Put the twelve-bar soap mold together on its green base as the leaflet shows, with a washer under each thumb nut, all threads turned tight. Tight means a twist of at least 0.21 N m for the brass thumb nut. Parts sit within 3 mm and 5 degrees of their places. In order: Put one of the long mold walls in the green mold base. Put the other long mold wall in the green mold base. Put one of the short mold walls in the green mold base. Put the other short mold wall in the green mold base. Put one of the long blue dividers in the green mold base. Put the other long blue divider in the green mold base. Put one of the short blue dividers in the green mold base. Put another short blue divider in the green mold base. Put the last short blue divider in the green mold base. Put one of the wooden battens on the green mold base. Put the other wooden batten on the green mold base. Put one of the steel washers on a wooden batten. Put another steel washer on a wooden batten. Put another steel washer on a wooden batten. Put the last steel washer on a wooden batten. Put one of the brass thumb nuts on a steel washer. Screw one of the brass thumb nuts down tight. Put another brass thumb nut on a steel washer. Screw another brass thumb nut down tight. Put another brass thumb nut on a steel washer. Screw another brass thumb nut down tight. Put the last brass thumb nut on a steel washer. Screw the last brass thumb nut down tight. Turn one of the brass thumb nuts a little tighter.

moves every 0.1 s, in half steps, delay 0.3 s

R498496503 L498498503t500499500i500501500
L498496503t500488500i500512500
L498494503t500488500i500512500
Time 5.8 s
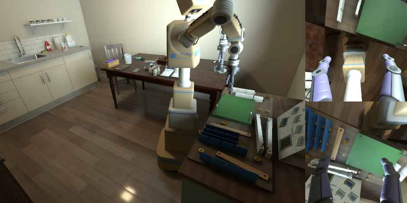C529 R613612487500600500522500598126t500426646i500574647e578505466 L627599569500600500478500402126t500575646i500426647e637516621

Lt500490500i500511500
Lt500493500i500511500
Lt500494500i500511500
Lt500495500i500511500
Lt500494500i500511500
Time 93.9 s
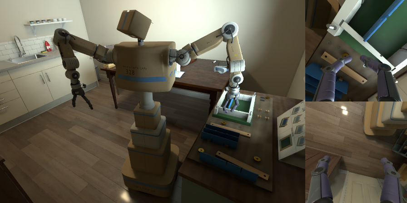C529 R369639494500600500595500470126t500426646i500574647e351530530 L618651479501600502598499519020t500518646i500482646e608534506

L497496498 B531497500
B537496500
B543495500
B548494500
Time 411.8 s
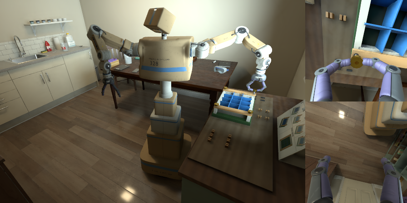C529 R410639535500600500596500471126t500426646i500574647e392530570 L687647533500600500406500534022t500521629i500483629e654548566

hold
L499500504
L502502504
hold
L499498502499498497500
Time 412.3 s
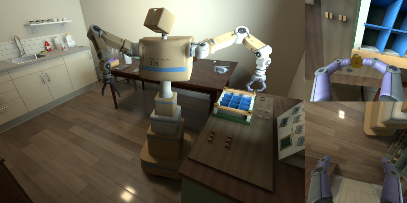C529 R410639535500600500596500471126t500426646i500574647e392530570 L687647533500600500406500534022t500521629i500483629e654548566

L498498503
L498496503500500500500
hold
hold
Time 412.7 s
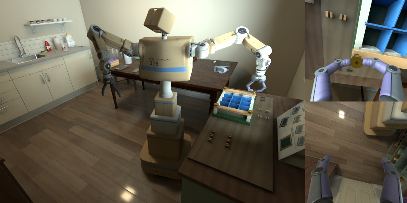C529 R410639535500600500596500471126t500426646i500574647e392530570 L687648533501600500406501533022t500521629i500483629e654548567

L501500503
L501502503
L499506502
L499508502
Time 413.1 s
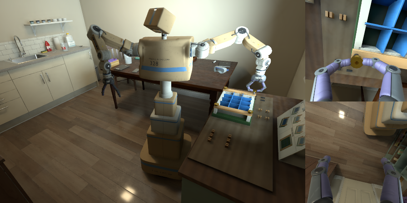C529 R410639535500600500596500471126t500426646i500574647e392530570 L687648533500600500406500534022t500521629i500483629e654548566

L499506502
hold
hold
hold
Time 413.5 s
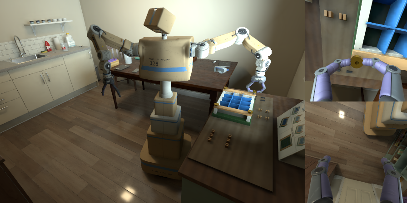C529 R410639535500600500596500471126t500426646i500574647e392530570 L687650533500600500406500534022t500521629i500483629e654549566

L499500504
L501506503500508500500
L499504502500548500500
L497500501498592499500
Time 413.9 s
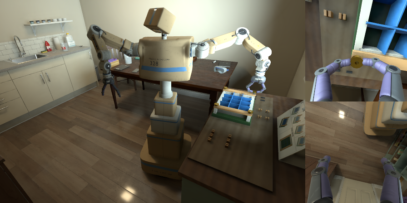C529 R410639535500600500596500471126t500426646i500574647e392530570 L687650533500600500406500534022t500521629i500483629e654550566

L498500499498616499500
L497498501500622500500
L497498501500620500500
L497500501500620500500
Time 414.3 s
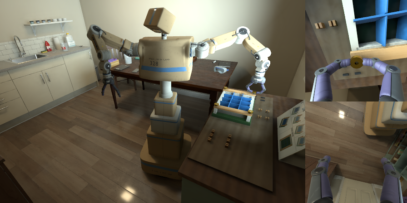C529 R410639535500600500596500471126t500426646i500574647e392530570 L687651533501600500438501579021t500521629i500483629e654547563

L497498501500622500500
L497498501500620500500
L497500501500622500500
L496498502500618500500
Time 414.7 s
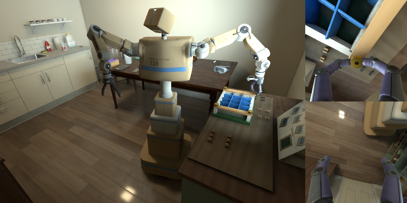C529 R410639535500600500596500471126t500426646i500574647e392530570 L687651533500600500520500598021t500521629i500483629e653542558

L496498502500620500500
L498500503500620500500
L498500503500620500500
L498498503500620500500
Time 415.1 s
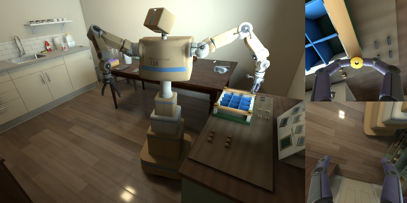C529 R410639535500600500596500471126t500426646i500574647e392530570 L687651533500600500588500547021t500521629i500483629e652539553

L498498503500622500500
L498500503499620502500
L499498504500620500500
L499498504498620499500
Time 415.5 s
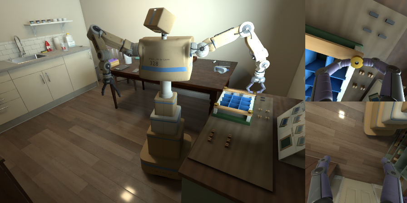C529 R410639535500600500596500471126t500426646i500574647e392530570 L687651533500600500592500462021t500521629i500483629e651537546

L499498504498622499500
L501498503500620500500
L501500503500620500500
L501500503500620500500
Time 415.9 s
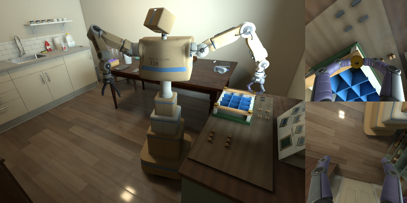C529 R410639535500600500596500471126t500426646i500574647e392530570 L687651533500600500529500404021t500521629i500483629e649536540

L501498503498622499500
L502498501498622499500
L502498501500620500500
L502498501500620500500
